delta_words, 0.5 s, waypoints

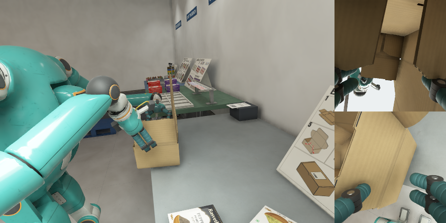R -90 248 555, 25 77 59, 41 47 -79, 47, tips 0 -33 146, 12 32 147, -12 31 147. L -68 300 880, 9 21 -97, 99 10 12, 78, tips 0 48 146, 12 -47 146, -12 -48 147. Base. Camera 1197, -3 29 96, 100 9 0

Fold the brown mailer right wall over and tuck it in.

R right 4 down 1 away 13 cw 1 tipleft 1 open 1t500500499i500500500m500500500 L down 6 tipleft 1 open 3t500503499i500500501 B500500500
